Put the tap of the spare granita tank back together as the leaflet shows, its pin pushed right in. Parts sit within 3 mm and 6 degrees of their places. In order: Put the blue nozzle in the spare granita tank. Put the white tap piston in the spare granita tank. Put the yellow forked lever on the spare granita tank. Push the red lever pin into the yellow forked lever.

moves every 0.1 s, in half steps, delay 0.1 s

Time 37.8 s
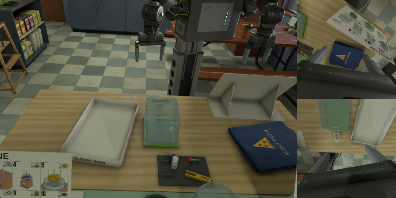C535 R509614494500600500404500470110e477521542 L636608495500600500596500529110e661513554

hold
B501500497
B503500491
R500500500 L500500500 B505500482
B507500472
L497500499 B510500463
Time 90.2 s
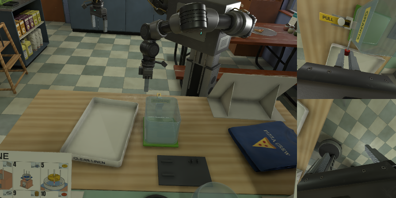C535 R431614598500600500428500569110e458521649 L508660493498599483500483401014e547559471

L506574499
L505572498
L506562499
L504546498
L504524498
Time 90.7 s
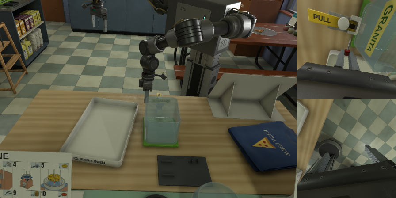C535 R431614598500600500428500569110e458521649 L509677493498599483500483401014e546573471

L502508499
hold
hold
L503500501
L507500501
L509500500
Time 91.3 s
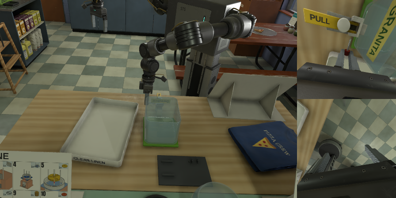C535 R431614598500600500428500569110e458521649 L510678493498599483500483401014e546574470

L511500500
L513500499
L513500501
L512500501
L512500501
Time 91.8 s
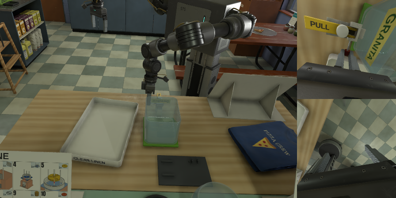C535 R431614598500600500428500569110e458521649 L512678493498599483500483401014e547574469

L511500500
L511500500
L511500500
L513500501
L513498499
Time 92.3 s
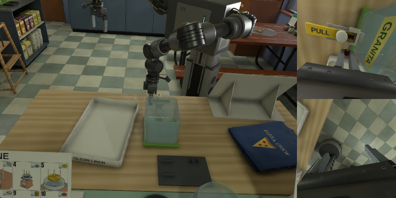C535 R431614598500600500428500569110e458521649 L515678493498599483500483401014e548574467

L511498500
L511500500
L512500501
L512500501
L512500501
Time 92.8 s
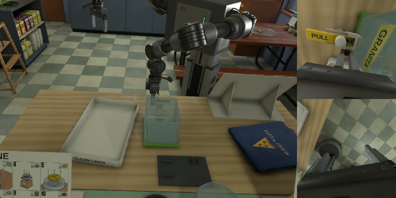C535 R431614598500600500428500569110e458521649 L518678493498599483500483401014e549573466

L513500499
L513500499
L509500500
hold
hold
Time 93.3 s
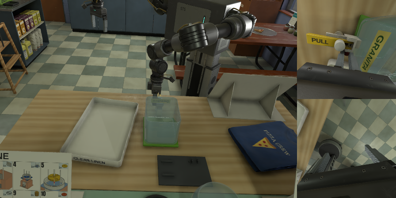C535 R431614598500600500428500569110e458521649 L520678493497598483500483401014e550574465

L500500500500500500500
hold
hold
hold
L500500500500500500510
hold
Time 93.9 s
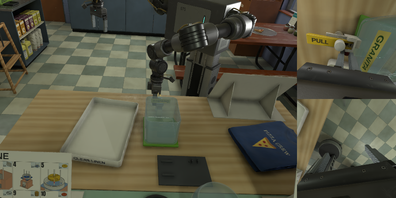C535 R431614598500600500428500569110e458521649 L520678493497598483500483401014e550574465

hold
hold
L501490502
L496468506499500498500
L491448515499500498536
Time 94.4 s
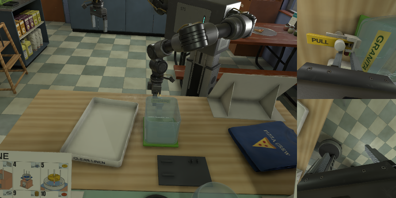C535 R431614598500600500428500569110e458521649 L520677493498598483500483401024e550572465

L486436526
L482432539
L478430549
L479436551e479450540
L484450542e483456536
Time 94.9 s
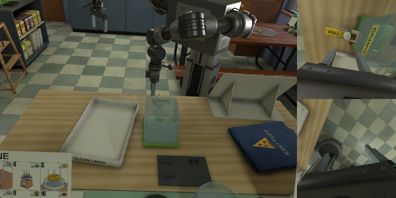C535 R431614598500600500428500569110e458521649 L515660502498598482500482402060e546560472

L489466529e489472525
L495484513
hold
hold
hold
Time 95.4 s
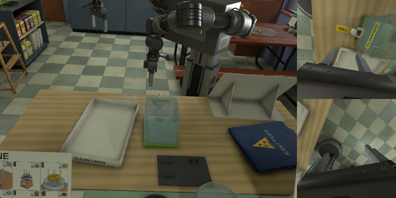C535 R431614598500600500428500569110e458521649 L513654507498598483500483402060e544556476

hold
hold
hold
hold
hold
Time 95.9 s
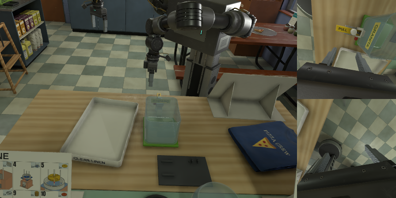C535 R431614598500600500428500569110e458521649 L513654507498598483500483402060e544556476

hold
hold
hold
hold
hold
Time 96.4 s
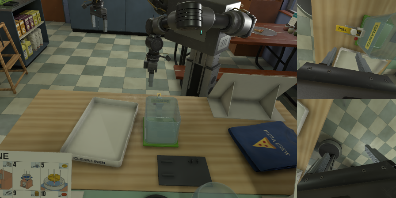C535 R431614598500600500428500569110e458521649 L513655507498598483500483402060e544556476

done
